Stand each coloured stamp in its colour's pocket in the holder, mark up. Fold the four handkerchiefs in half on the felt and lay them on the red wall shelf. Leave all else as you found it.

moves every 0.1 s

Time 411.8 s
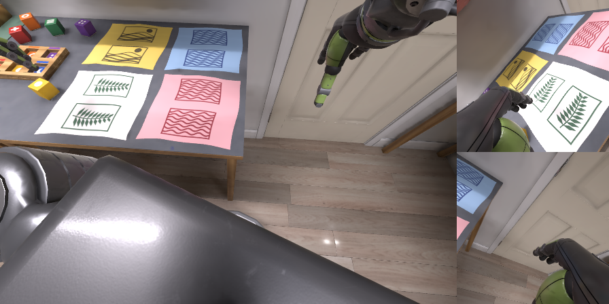C562 R548558319500600501531500595096t515488623i521606624m504606625r487607622l472604602e608518264 L386565324501600500458500409096t515512623i521394624m504394625r487393622l472396602e377563247 E525562

R543508473500492500500
R543508473500492500500
R543508474499492500500
R543508474499492500500
R544508474499492500500
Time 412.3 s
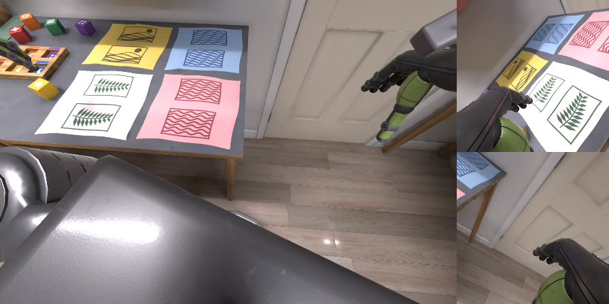C561 R571563304500600501516499599096t515488623i521606624m504606625r487607622l472604602e627529238 L386565324501600500458500409096t515512623i521394624m504394625r487393622l472396602e377563247 E525562

R544508473499492500500
R543508474500492500500
R538508477500492500500
R533507480499494500500
R524504486499496500500
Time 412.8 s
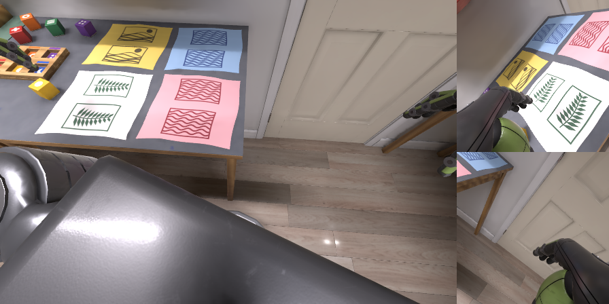C561 R591567291500600500502500600096t515488623i521606624m504606625r487607622l472604602e631540208 L386565325501600500458500409096t515512623i521394624m504394625r487393622l472396602e377563248 E525562

R515502492500497500500
R508501498
hold
hold
hold
hold
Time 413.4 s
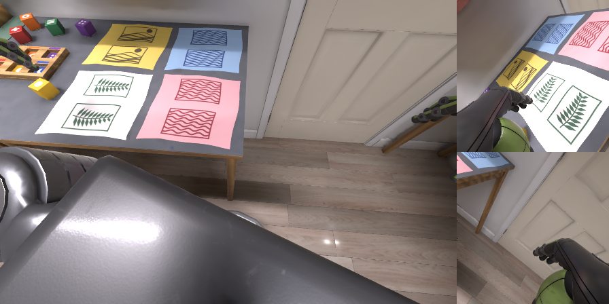C561 R594568290500600500500500600096t515488623i521606624m504606625r487607622l472604602e631542203 L386565325501600500458500409096t515512623i521394624m504394625r487393622l472396602e377563248 E525562

hold
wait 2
R502500501 B500502502
B500510507
B500521514
B499531521
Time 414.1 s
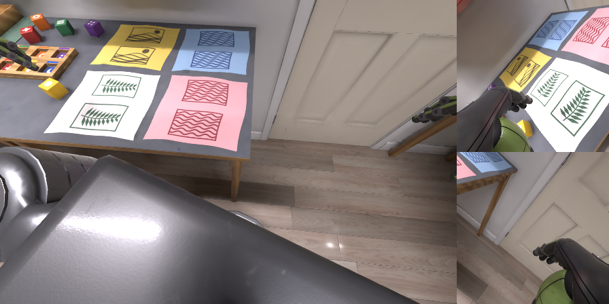C561 R594568290499600501500499600096t515488623i521606624m504606625r487607622l472604602e629542203 L386564325500600500458500409096t515512623i521394624m504394625r487393622l472396602e375563248 E525562

B499540527
B499549532
B498555536
B498559539
B498561541
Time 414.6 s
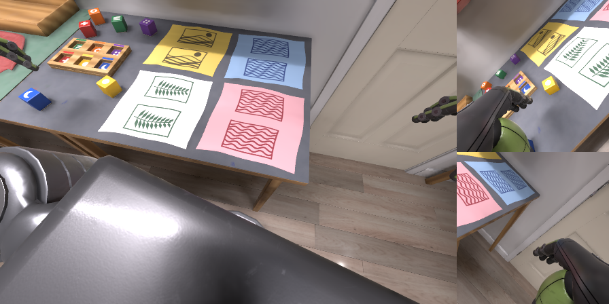C561 R594568290500600500500500600096t515488623i521606624m504606625r487607622l472604602e630542203 L386565325500600500458500409096t515512623i521394624m504394625r487393622l472396602e376563247 E525562

B498561541
B497560541
B497556538
B498551535
R502500499 B499544530
